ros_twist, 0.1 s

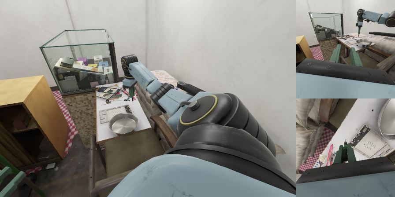R 437 -632 806, 1 -1 -100, -9 100 -1, 12. L 458 -70 873, 27 -96 0, -93 -26 -26, 30. Camera 60 -80 1236, 36 -74 -57, -90 -44 0

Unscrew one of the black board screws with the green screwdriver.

right_twist: {linear: {x: 0.002, y: 0.019, z: 0.008}, angular: {x: -0.41, y: -0.05, z: 0.58}}
right_gripper: {position: 0.000}
left_twist: {linear: {x: 0.000, y: 0.000, z: 0.000}, angular: {x: 0.00, y: 0.00, z: 0.00}}
left_gripper: {position: 0.030}
